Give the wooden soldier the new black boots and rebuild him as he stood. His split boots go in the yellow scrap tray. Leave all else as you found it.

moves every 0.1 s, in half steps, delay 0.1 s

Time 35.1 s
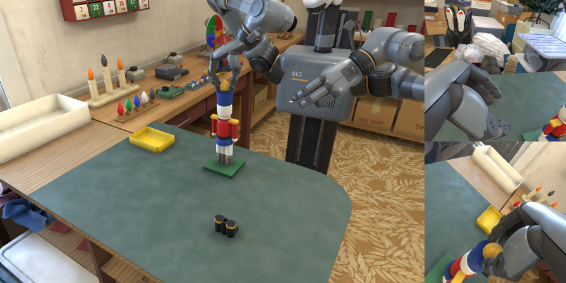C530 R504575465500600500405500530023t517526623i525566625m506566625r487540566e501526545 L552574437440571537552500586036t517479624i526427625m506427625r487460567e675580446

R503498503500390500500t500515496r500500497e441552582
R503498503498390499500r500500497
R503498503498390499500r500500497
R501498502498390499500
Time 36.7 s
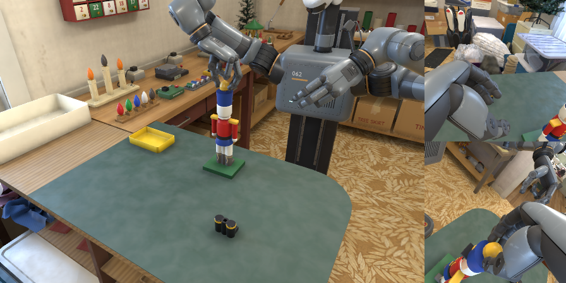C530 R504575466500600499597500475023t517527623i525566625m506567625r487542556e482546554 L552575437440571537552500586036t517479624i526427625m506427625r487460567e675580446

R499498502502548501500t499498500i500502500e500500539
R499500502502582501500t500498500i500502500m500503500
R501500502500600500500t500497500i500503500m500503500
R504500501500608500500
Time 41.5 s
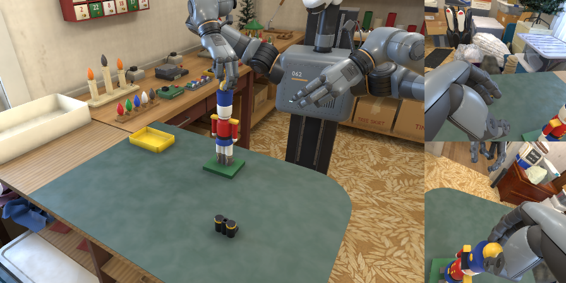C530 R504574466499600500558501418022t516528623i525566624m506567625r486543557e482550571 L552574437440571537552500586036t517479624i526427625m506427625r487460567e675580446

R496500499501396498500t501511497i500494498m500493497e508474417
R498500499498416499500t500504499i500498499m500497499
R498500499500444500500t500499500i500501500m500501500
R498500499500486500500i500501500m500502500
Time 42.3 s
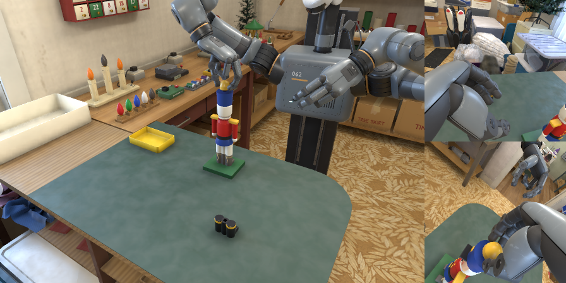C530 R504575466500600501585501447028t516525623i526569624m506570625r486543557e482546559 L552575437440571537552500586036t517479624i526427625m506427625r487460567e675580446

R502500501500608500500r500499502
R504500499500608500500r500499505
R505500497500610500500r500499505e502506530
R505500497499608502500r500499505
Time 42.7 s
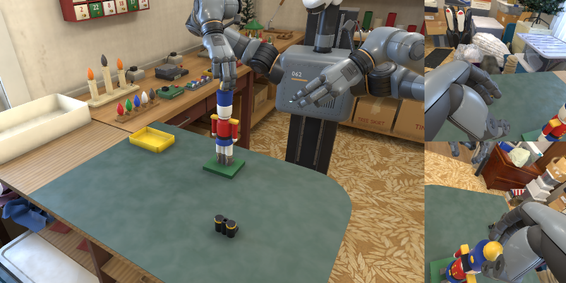C530 R504575466500600501519501402033t516522623i526571624m506572625r487542560e481552573 L552574437440571537552500586036t517479624i526427625m506427625r487460567e674580446

R505498497499610502500r500499505
R501500498499610502500i500501500r500499504e519456468
R499500498499610502500 L501500498
R499500498501610502500
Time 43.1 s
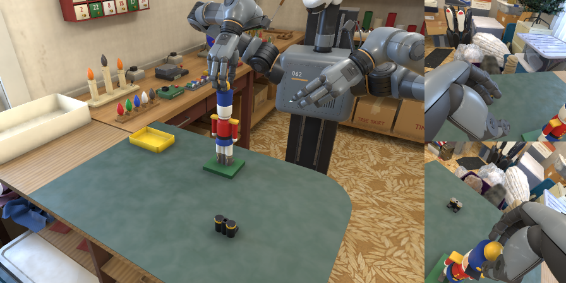C530 R504575466501600500440501420034t516522623i526572624m506572625r487540566e484546571 L552575437440571537552500586036t517479624i526427625m506427625r487460567e675580446

R499500498501610502500r500500501e551426427
R498500499501610502500 L500500500
R498498499502612501500t500502500i500499500m500497500e563440418
R498500499502610501500t500505500i500496500m500495500
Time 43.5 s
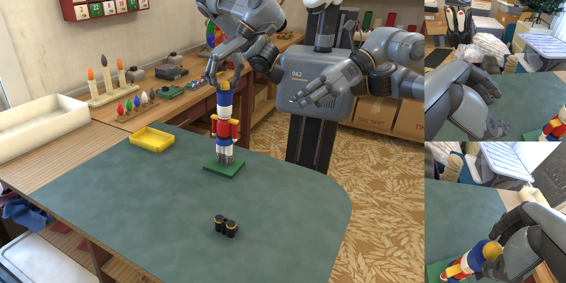C530 R504574466501600499400501490034t516522623i526572624m506572625r487540567e493532556 L552574437440571537552500586036t517479624i526427625m506427625r487460567e675580446

R498500499501606502500m500495500
R498500499502584501500t500504500i500496500m500495500e547482440
R498500499502558501500t500501500i500496500m500495500
R499498502502530501500t501499500i500496500m500500499
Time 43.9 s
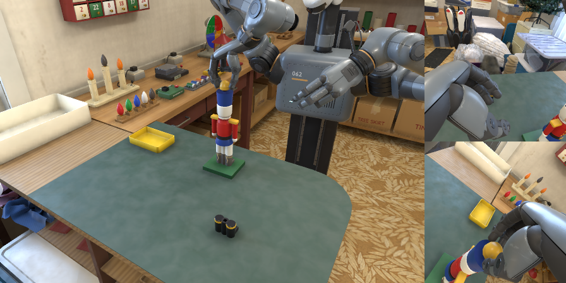C530 R504574465500600499418500557025t516526623i525568624m506567625r487540567e505525540 L552575437440571537552500586036t517479624i526427625m506427625r487460567e675580446

Rt501502500i500501500m500498499
R500500500t501509498i500498499m500496498r500500498
Rt501513497i500497499m500494498r500500497
Ri500496499
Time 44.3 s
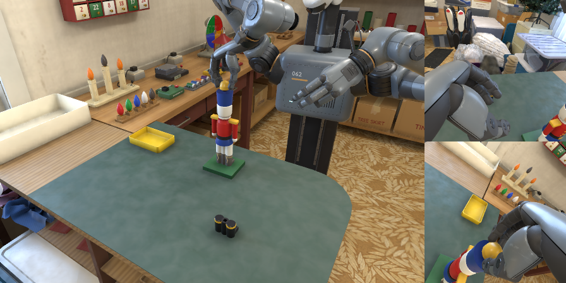C530 R504574465500600500423500564024t516526623i525567624m506566624r487540566e507524538 L552574437440571537552500586036t517479624i526427625m506427625r487460567e675580446

Ri500495499m500494498r500500497
R499500502500494500500r500500497
R500500500500482500500t501511497r500500497
R500500500500466500500t501512497r500500497
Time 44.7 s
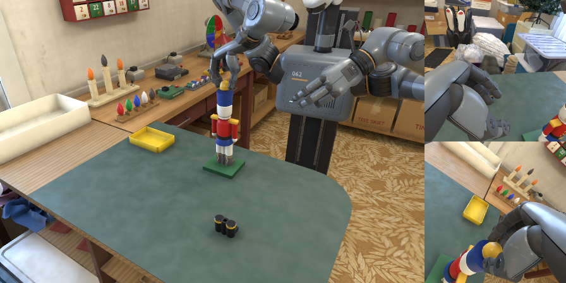C530 R504575465500600500421500561023t517527623i525567624m506566624r487541562e507524538 L552574437440571537552500586036t517479624i526427625m506427625r487460567e675580446

R500500500498446499500
R500500500498428499500r500501497
R502500501500410500500e453524566
R502500501500398500500t501513497i500494499m500493498r500501498
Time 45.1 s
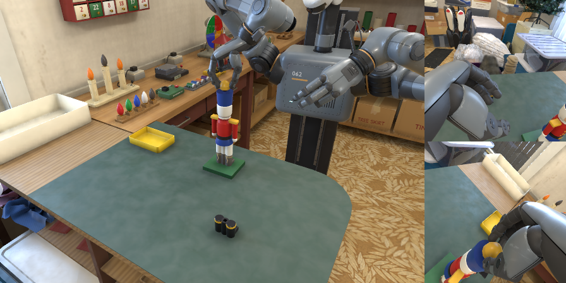C530 R504574465500600500402500519022t517527623i525567624m506566624r487541558e501527545 L552574437440571537552500586036t517479624i526427625m506427625r487460567e675580446

R501500502498394499500t501515496i500493498r500501499
R502500501498396499500t501514496r500501499e446558577
R504500501500396500500m500492497r500501499
R502500501500394500500
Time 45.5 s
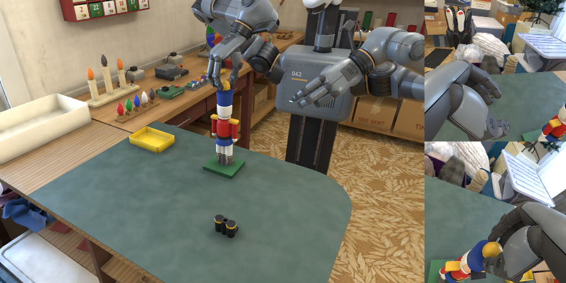C530 R504574466500600500418500443022t516528623i525567624m506566625r486542557e489537562 L552574437440571537552500586036t517479624i526427625m506427625r487460567e675580446

R501500502500394500500
R501500502498404499500
R502500501498418499500
R502498501500434500500
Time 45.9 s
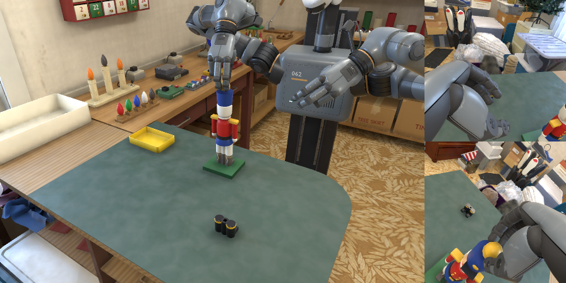C530 R504575466500600500480500402022t516528623i525567624m506566625r486543556e482550573 L552574437440571537552500586036t517479624i526427625m506427625r487460567e675580446

R500498500500452500500
R502498501500470500500
R502496501
Re504492501
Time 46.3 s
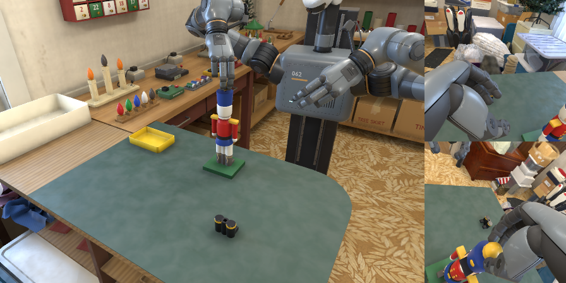C530 R504574466500600500511500401022t516528623i525567624m506566624r486543556e481552574 L552574437440571537552500586036t517479624i526427625m506427625r487460567e675580446

R502496501
hold
hold
hold
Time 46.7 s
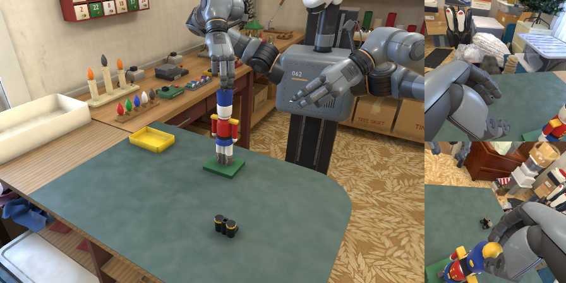C530 R504574466500600500511500401022t516528623i525567624m506566624r486543556e482551575 L552574437440571537552500586036t517479624i526427625m506427625r487460567e675580446

hold
hold
R500504500
R500508500t502511498i500495499m500494499
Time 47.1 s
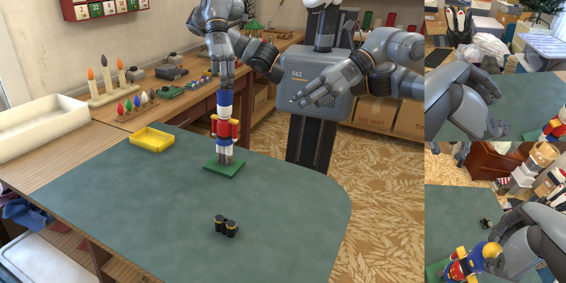C530 R504574466500600500511500401022t516528623i525567624m506566624r486543556e482551574 L552574437440571537552500586036t517479624i526427625m506427625r487460567e675580446

R500508500500498500500t501504500i500498500m500498500
Rt500499500i500501500m500501500
R500504500t500499500i500502500m500501499
Rt500498500i500502500m500502500
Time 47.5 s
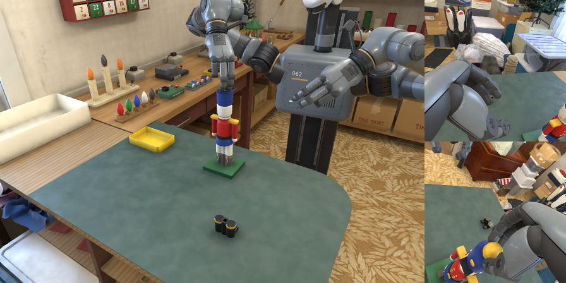C530 R504575466500600500512500401025t516526623i525567624m506567625r486543556e482552575 L552574437440571537552500586036t517479624i526427625m506427625r487460567e675580446

Rt500498500i500503500m500502500
R499498502t500494500i501506500m500507500r500499502
R498488501502500494500t500489500i501511501m500512500r500499505
R494478498501502490500t501485500i501516501m500515500r500497506
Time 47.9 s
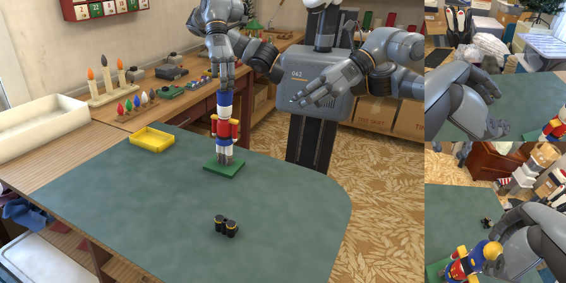C530 R504575466500600500512500401034t516522623i526573624m506572625r487542557e481552575 L552574437440571537552500586036t517479624i526427625m506427625r487460567e675580446

R485484496500502484500t501487500m500512500r500498506
R474498497502500478500r500499505
R462506496503500472500r500500504
R456510494504500468500
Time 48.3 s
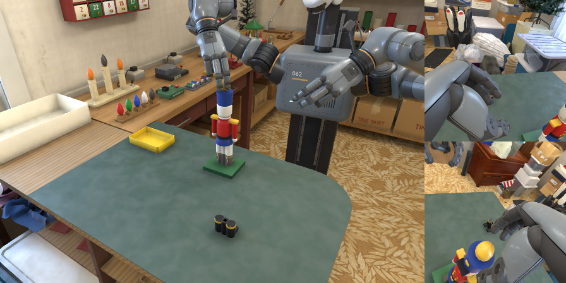C530 R499572465518598502511500401063t517507624i527587625m506586625r487540566e481553574 L552574437440571537552500586036t517479624i526427625m506427625r487460567e675580446

R454512494504500464500
R456514494504502464500 L500500500
R464526496504506464500
R475538502504510464500
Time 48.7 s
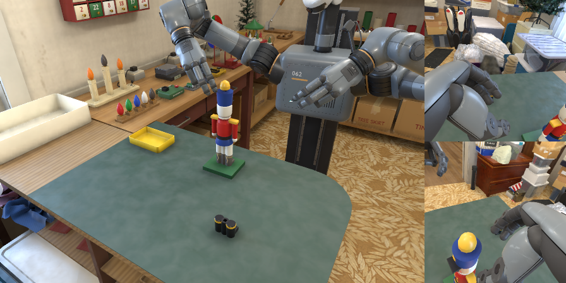C530 R492575464541591504510500401063t517507623i527587625m506586625r487540567e480553573 L552574437440571537552500586036t517479624i526427625m506427625r487460567e675580446

R488552505503514466500
R500560508502516468500
R505564512500518469500
R507568512498520468500
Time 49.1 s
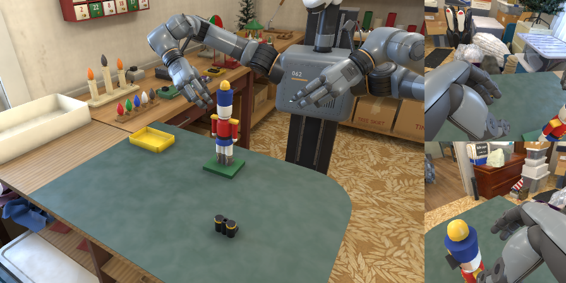C530 R491586465564577500500500400063t517507623i527587625m506586625r487540567e479558575 L552574437440571537552500586036t517479624i526427625m506427625r487460567e675580446

R508562510498518470500
R506554510498516475500
R504542507499512481500
R505528505499508487500
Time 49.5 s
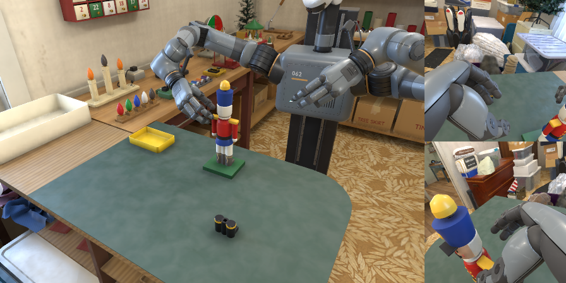C530 R492599467578562490487500401063t517507623i527587625m506586625r487540567e479564582 L552574437440571537552500586036t517479624i526427625m506427625r487460567e675580446

R503514503
hold
R500500500500500500500
hold
R500502500
R511508499
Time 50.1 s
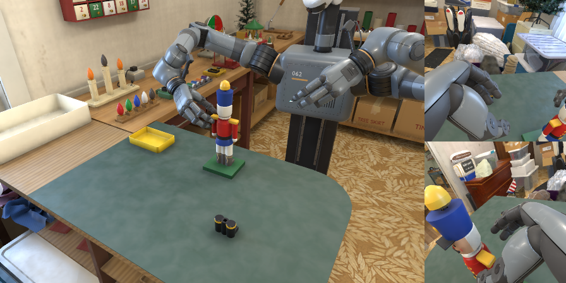C530 R493601467580559488484500401063t517507623i527587625m506586625r487540567e479566584 L552574437440571537552500586036t517479624i526427625m506427625r487460567e675580446

R524516496
R530522496
R532526496
R528524497
